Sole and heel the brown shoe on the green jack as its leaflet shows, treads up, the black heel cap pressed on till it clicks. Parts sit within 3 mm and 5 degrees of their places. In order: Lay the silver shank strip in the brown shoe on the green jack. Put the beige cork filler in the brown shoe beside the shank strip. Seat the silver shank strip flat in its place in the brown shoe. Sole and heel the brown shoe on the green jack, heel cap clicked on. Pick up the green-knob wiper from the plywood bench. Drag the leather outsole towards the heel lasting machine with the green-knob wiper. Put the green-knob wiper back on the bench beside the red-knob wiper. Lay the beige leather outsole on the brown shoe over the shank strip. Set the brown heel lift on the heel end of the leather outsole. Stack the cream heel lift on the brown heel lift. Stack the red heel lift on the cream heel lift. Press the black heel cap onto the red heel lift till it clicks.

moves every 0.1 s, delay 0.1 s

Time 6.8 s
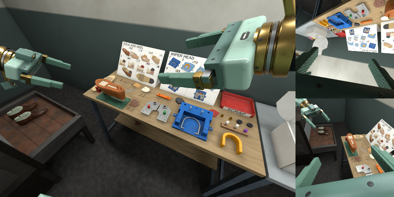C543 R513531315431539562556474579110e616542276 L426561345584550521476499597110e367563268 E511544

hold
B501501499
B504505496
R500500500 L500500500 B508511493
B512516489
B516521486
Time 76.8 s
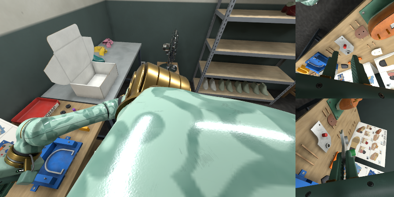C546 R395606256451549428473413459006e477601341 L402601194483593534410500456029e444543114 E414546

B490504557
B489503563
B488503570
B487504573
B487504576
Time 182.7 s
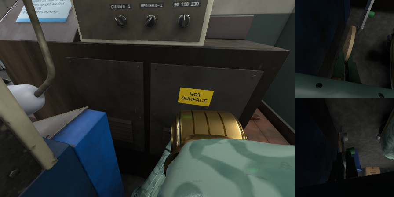C531 R478681266471574440596519478006e539601341 L461684221494567574598519490005e521616150 E423532

hold
B499503500
B495510500
B490521501
B485531501
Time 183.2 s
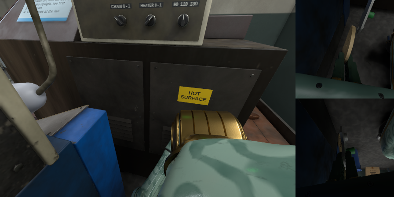C531 R478681266471574439596519478006e539601341 L461684220494567574598519490005e521616149 E423532

L500499499 B481539500
B477546500
B476548501
B476549501
B477548501
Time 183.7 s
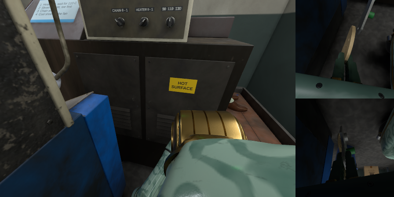C531 R478681266471574440596519478006e539601341 L461684221494567574598519490005e521616149 E423532

B479542501
B483535501
B487526500
B492515500
hold
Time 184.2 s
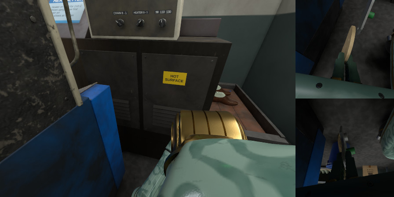C531 R478681266471574440596519478006e539601343 L461684221494567574598519490005e521616151 E423532

hold
hold
hold
R500499501501500500500
R501498503503500499500
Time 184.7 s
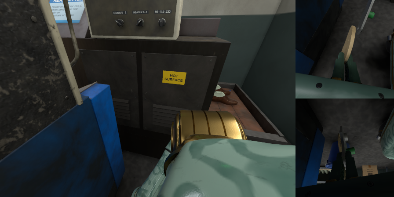C531 R478681266471575440596519478006e539601341 L461684221494567574598519490005e521616149 E423532

R502496503504501499500
R502494505506501499500
R503493508508501497500
R502492510509502497500
R503492510510502498500
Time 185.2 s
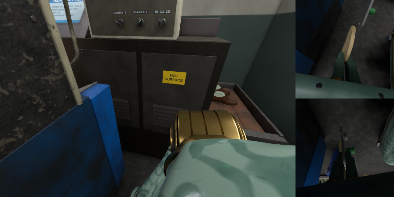C531 R479679270474583451596518479006e542601340 L461684221494567574598519490005e521616149 E423532

R503492510510502497500
R503492510510502497500
R502491510510502497500
R503491511510502497500
R503491511510501497500
